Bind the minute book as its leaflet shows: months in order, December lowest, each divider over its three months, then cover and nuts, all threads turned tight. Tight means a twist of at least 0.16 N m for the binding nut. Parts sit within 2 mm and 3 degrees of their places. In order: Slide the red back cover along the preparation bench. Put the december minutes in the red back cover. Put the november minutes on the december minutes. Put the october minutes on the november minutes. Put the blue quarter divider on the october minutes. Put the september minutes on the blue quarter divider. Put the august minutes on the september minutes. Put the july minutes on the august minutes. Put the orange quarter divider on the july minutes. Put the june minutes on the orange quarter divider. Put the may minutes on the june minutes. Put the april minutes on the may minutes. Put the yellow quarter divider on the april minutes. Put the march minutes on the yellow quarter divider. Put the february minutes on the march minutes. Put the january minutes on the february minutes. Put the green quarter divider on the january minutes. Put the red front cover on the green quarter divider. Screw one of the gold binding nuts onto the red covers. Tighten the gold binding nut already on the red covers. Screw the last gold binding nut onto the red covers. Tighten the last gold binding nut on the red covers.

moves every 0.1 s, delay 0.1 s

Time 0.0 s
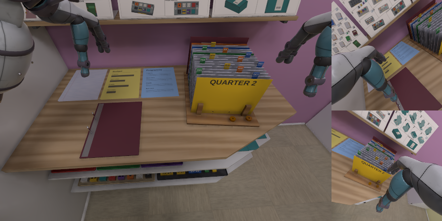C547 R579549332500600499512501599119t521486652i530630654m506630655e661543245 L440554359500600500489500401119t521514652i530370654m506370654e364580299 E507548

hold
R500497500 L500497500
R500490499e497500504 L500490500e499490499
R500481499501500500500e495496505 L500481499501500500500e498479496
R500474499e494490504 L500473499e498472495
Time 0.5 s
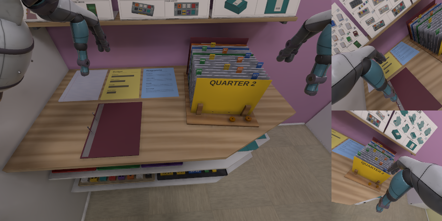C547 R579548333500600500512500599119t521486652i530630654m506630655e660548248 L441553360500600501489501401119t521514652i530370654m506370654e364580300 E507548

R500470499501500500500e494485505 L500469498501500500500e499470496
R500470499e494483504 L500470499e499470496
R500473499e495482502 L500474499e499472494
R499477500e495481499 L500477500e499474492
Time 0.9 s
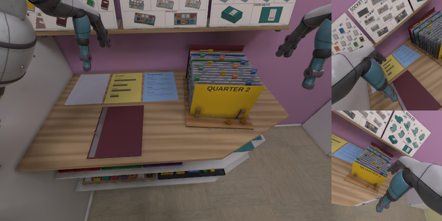C547 R579546338499600501512499599119t521486652i530630654m506630655e658552254 L441552365500600501489501401119t521514652i530370654m506370654e365579304 E507548

R500477500e495479496 L500476500501500500500e499473491
R500478499501500499500e495480495 L500478499e499474489
R500478499e495481495 L500478499e499474489
R500481500500500500500e494483495 L500481500e500476488
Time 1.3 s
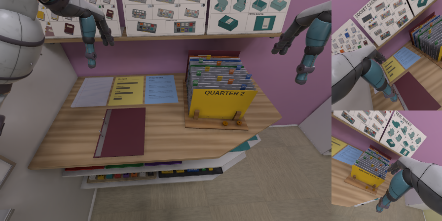C547 R580548345500600502512498599119t521486652i530630654m506630655e657554259 L442553371500600502489502401119t521514652i530370654m506370654e365578307 E507548

R500486501499500500500e493486494 L500486501499500500500e500479486
R500494503498500500500e492490492 L501495502e500483483
R500503503e494499496 L500504503498500500500
R500506502e497505499 L500506502
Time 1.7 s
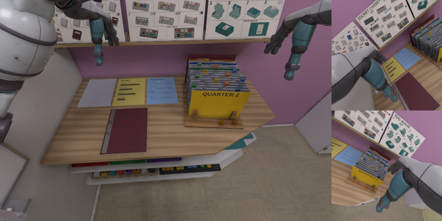C547 R582554355500600500512500599119t521486652i530630654m506630655e655559266 L443559382500600501489501401119t521514652i530370654m506370654e366580311 E507548

R500505501499500500500
R500495501
hold
hold
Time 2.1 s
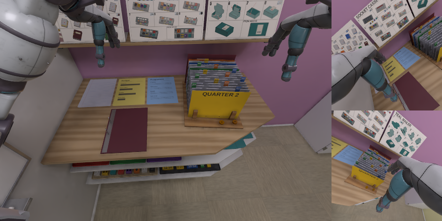C547 R581556354500600499512501599119t521486652i530630654m506630655e654560266 L443560381500600500489500401119t521514652i530370654m506370654e366581310 E507548

R501498498 L501499499
L502499501 B500500502
R503499499500501500500 L504500502500501500500 B499500503
R504499498 L505499503 B499499505
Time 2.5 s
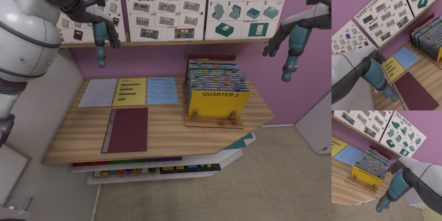C547 R582555354500600499512501599119t521486652i530630654m506630655e655560265 L444560381500600500488500401119t521514652i530370654m506370654e367581311 E507548

R505499497500501500500 L506499503500501500500 B499499506
R506499496501502500500 L507498503500501500500 B499499507
R507500496 L508499503500502500500 B499499508
R508499496500502500500 L509499504 B499499509
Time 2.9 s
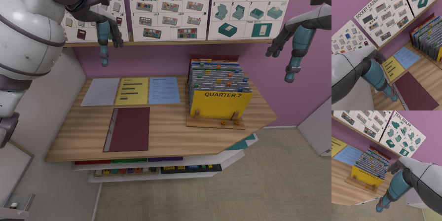C547 R584555353500600500514500599119t521486652i530630654m506630655e656560263 L447560383500600499486499401119t521514652i530370654m506370654e369581313 E507548

R509499495500502500500 L511499505500502500500 B498499511
R510499495500503500500 L513499507500503500500 B498499512
R511499494500503500500 L514500506501503500500 B498498513
R511499493500503500500 L515499506501503499500 B498498514
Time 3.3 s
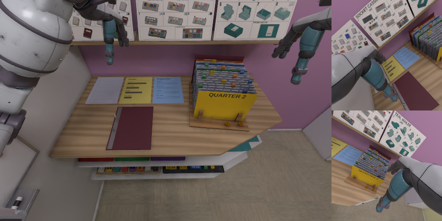C547 R589555350500600499518501598119t521486652i530630654m506630655e658558258 L452560385500600500483500401119t521514652i530370654m506370654e373581316 E507548

R512500492500503500500 L517499507500503499500 B497498516
R514500492500503500500 L518499507500503500500 B497498517
R514500491500503500500 L518500507500503500500 B497498518
R514499490500503500500 L519500507501504500500 B497498518
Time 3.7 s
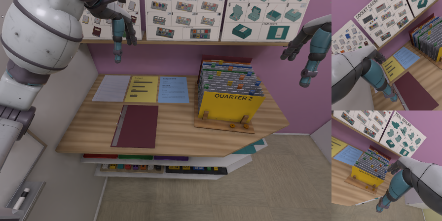C547 R595555346500600499523501597119t521486652i530630654m506630655e661557251 L460560389500600499478499402119t521514652i530370654m506370654e379581321 E507548

R514500490500504500500 L521500508501504500500 B497498519
R516500489500504500500 L522499508500504500500 B497498520
R517500489500504500500 L523499508500504500500 B497498521
R517499488500504500500 L524500507500504500500 B497497522
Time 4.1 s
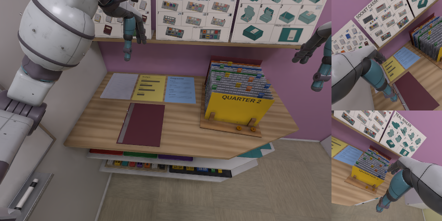C547 R601555343500600499528501596119t521486652i530630654m506630655e664553243 L468560392500600500473500404119t521514652i530370654m506370654e386580325 E507548

R516500487500505500500 L524500507500504500500 B496497523
R517499486500505500500 L525499507501505500500 B496497523
R517500486500504500500 L526500506501505500500 B496497523
R517500485500504500500 L527500506500504499500 B496497524
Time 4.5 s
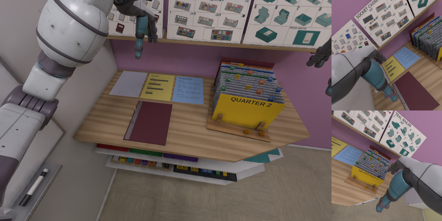C547 R608555336500600499535501594119t521486652i530630654m506630655e666548230 L480560395500600500466500406119t521514652i530370654m506370654e394579331 E507548

R517500485500505500500 L527499506500504499500 B496497525
R517499485500505501500 L528500506500505500500 B496497525
R517500484500505501500 L528500506500505500500 B496497525
R517500484500505500500 L529500505501505500500 B496497525
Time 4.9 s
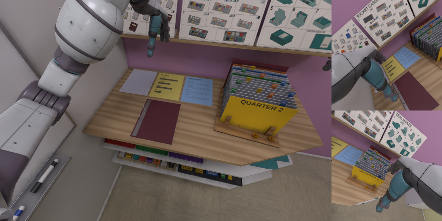C547 R615555330499600499541501591119t521486652i530630654m506630655e668538217 L491560397500600499460499408119t521514652i530370654m506370654e402578334 E507548

R516500483500505500500 L529499503501505500500 B496497526
R516499483501505500500 L529499503500505500500 B496497526
R516499482501505500500 L528500504500505499500 B496497526
R515500482500505500500 L529500503500505499500 B496497526
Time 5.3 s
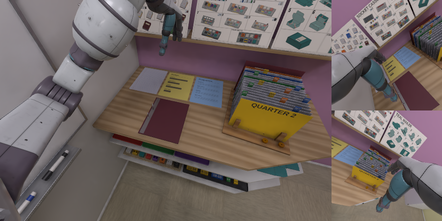C547 R622555323500600499548501588119t521486652i530630654m506630655e666525202 L503560399500600499453499412119t521514652i530370654m506370654e411577337 E507548

R515500482500505501500 L528500502501505500500 B496497525
R515500482500505501500 L529499501501505500500 B496497525
R515499482501505500500 L529500501500505500500 B496497525
R514500482501505500500 L528500501500505500500 B496497525
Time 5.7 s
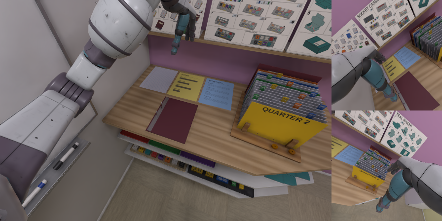C547 R628555316500600499554501584119t521486652i530630654m506630655e662513188 L515560400499600500447499415119t521514652i530370654m506370654e420576340 E507548

R513500482500504500500 L527500500500505499500 B496497524
R513500482500504500500 L526500499500505499500 B497497524
R512499482500505500500 L527500499501504500500 B497498523
R512500483500505500500 L526499499501504500500 B496498523
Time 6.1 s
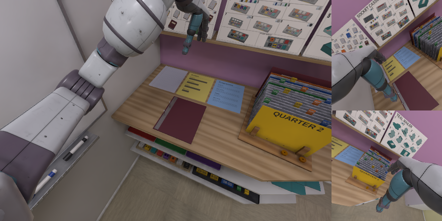C547 R633555308500600500560501580119t521486652i530630654m506630655e657506177 L527560400500600500441500419119t521514652i530370654m506370654e429574342 E507548

R511500483500504500500 L525500499500504500500 B496498522
R510500483500504500500 L523500498500504500500 B497497521
R509499483500504500500 L523499497500504500500 B497497520
R509500485500504500500 L523500498500504499500 B497497520
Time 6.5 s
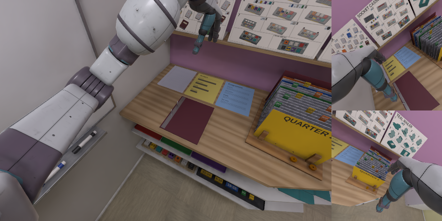C547 R638555301500600500564500577119t521486652i530630654m506630655e652501168 L537560399499600500436499423119t521514652i530370654m506370654e436573343 E507548

R509501485500504500500 L522500498500504499500 B497498519
R508500486500503500500 L519500498501503500500 B497498518
R507499487500503500500 L518500497501503500500 B497498517
R506499487500503500500 L517500497500503500500 B497498516
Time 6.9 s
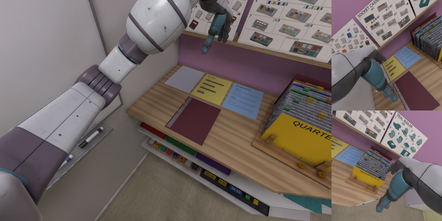C547 R642555294500600500569500573119t521486652i530630654m506630655e647498161 L546560398500600500432500427119t521514652i530370654m506370654e443572344 E507548

R506500487500503500500 L517500497500503500500 B498499514
R506501489500503500500 L516500497500503500500 B498499513
R505500490 L513501498e507496501 B498499512
R504500491500502500500 L512500498500502499500 B498498512
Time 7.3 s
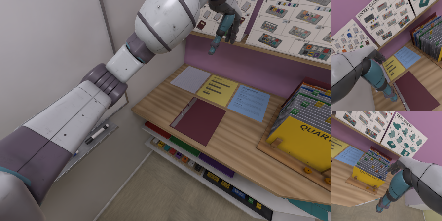C547 R644555290500600500571500571119t521486652i530630654m506630655e643497156 L552560397499600500430499429119t521514652i530370654m506370654e447570344 E507548

R503500492500502500500 L511499497500502499500 B499498510
R503500493500502500500 L510499497500502500500 B499499509
R503500494 L508500498 B499500507
R502500495500501500500 L506500499500501500500 B499499506
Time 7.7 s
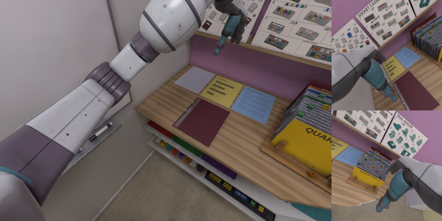C547 R645555287500600500573500569119t521486652i530630654m506630655e641496153 L556560396500600500428500431119t521514652i530370654m506370654e450569344 E507548

R501500496 L504500499 B499499505
R502500497500501500500 L504500499500501500500 B499500504
hold
hold
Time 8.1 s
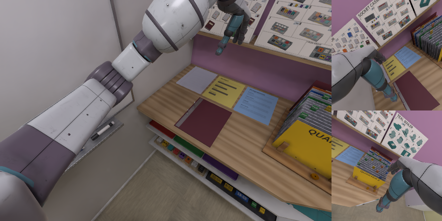C547 R646555286500600500573500568119t521486652i530630654m506630655e640496152 L558560396500600500427499432119t521514652i530370654m506370654e451569344 E507548

hold
E497499
E479491
E448478
E416464
